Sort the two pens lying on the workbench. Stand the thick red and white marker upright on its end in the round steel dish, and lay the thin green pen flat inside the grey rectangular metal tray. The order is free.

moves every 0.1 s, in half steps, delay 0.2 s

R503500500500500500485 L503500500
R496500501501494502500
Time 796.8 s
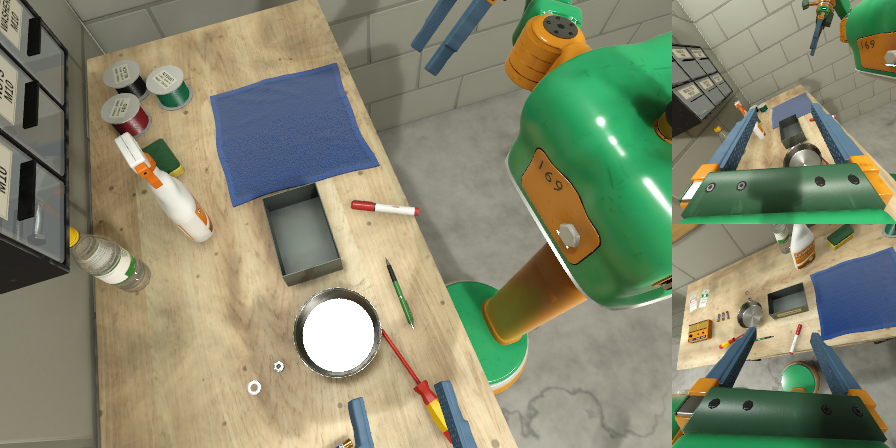C564 R519607361443574463491538592080e570602409 L503606255477506597592535519080e563610219

R487502499502486503479
R477506495503476505500
R467512489505470507485
R462518485504468509500
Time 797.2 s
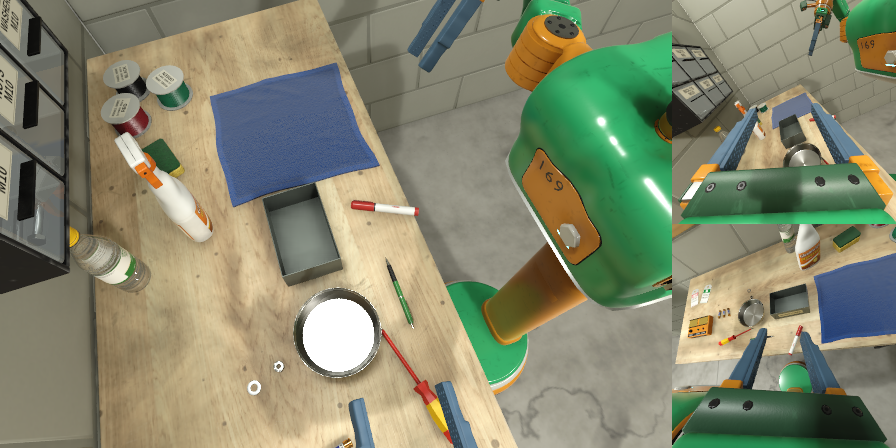C564 R516607360446573458480537591049e567603409 L503606255477506597592535519080e563610219

R464520484504466509500
R467524482506466508500
R471530476507466510500
R475536471505466511500
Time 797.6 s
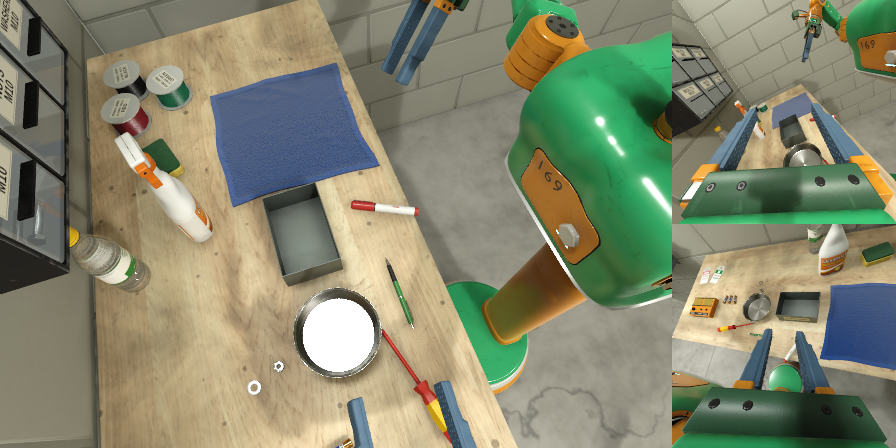C564 R508611357454572448458533584034e563604410 L503606255477507597592535519080e563610218

R478540469504466509500
R482544468506466508500
R486548466507466510500
R489552461504466509500
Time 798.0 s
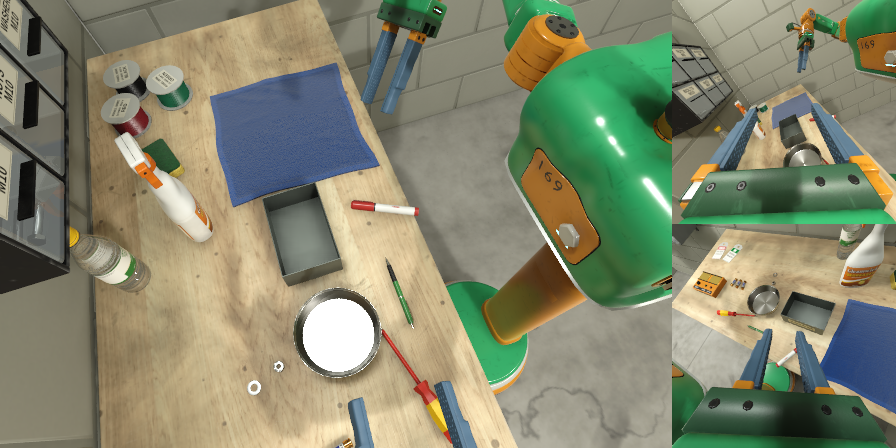C564 R502619350465572440435527571034e559604410 L503606255477507597592535519080e563610218

R494554457504466509500
R500556458506466508500
R505558455506466508500
R510560451504466509500
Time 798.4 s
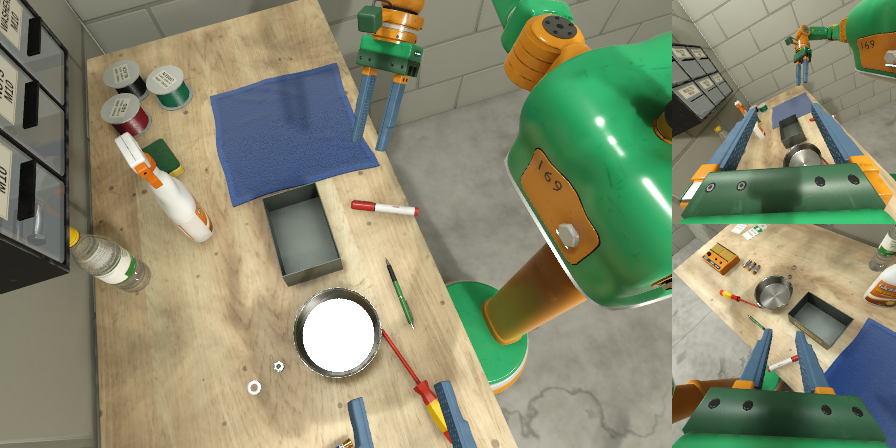C564 R500632340479573434415520549034e550602410 L503606255477507597592535519080e563610218

R516562450504464509500
R523564449506464508500
R528566446506466508500
R534566444504466509500
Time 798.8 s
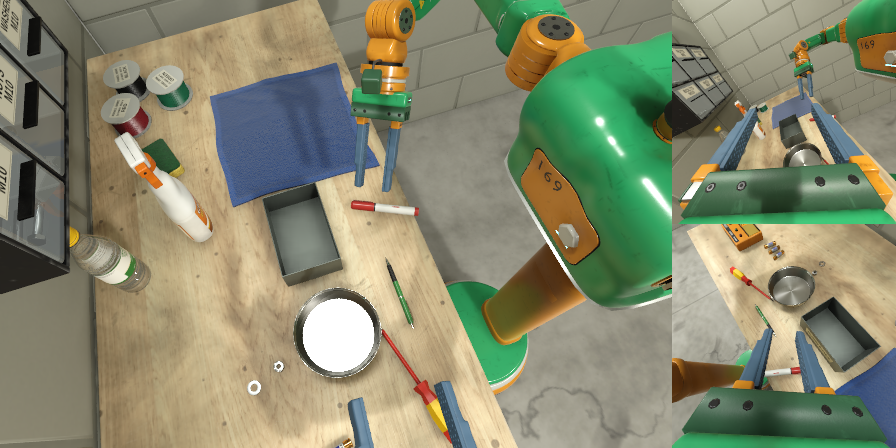C564 R502646329492574433404513526034e540602408 L503606255477507597592535519080e563610218

R538566443503464508500
R537566442503464508500
R528568443503464508500e426516447
R519564447503466508500
